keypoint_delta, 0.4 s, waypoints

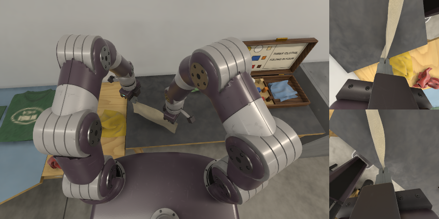R 40 680 326, 1 100 1, 51 -1 86, 2. L -157 679 443, 1 100 1, -49 1 -87, 2. Base. Head 0 60. Camera 830, 0 87 50, 100 0 0

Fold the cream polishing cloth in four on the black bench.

R490503480500499504501499492 L517502516500500506502500493 B500500500
